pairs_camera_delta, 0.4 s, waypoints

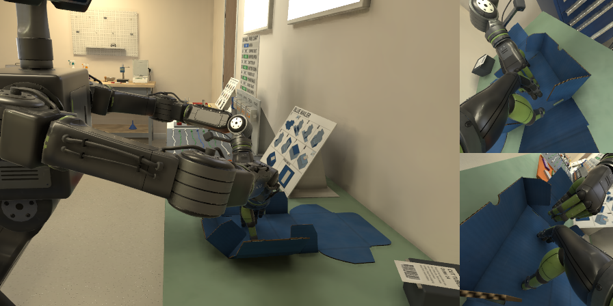R 52 215 973, 6 96 29, -14 -28 95, 96, tips 13 -11 123, 21 106 124, 3 107 124, -12 107 122, -29 105 102. L 24 136 1082, -6 96 27, -18 -28 94, 22, tips 14 -27 124, 24 -64 125, 8 -66 125, -10 -41 58, -22 -41 53. Base. Camera 473, 4 -96 -26

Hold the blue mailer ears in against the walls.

R: position x=-3 y=+15 z=-1 rotation rx=-1.8 ry=-0.4 rz=+0.6 grip=-1 thumb thumb_x=+2 thumb_y=+0 thumb_z=+0 index index_x=+0 index_y=+0 index_z=+0 middle middle_x=+1 middle_y=+0 middle_z=+1 ring ring_x=+0 ring_y=+0 ring_z=+0 little little_x=+0 little_y=+0 little_z=+0 | L: position x=+77 y=-9 z=+16 rotation rx=+1.0 ry=+1.4 rz=-5.2 grip=+15 thumb thumb_x=+0 thumb_y=+7 thumb_z=+0 index index_x=-1 index_y=-9 index_z=+0 middle middle_x=-1 middle_y=-8 middle_z=+0 ring ring_x=+0 ring_y=+1 ring_z=+6 little little_x=+1 little_y=+1 little_z=+5 | base forward=+0 left=+0 turn_left=+0.0
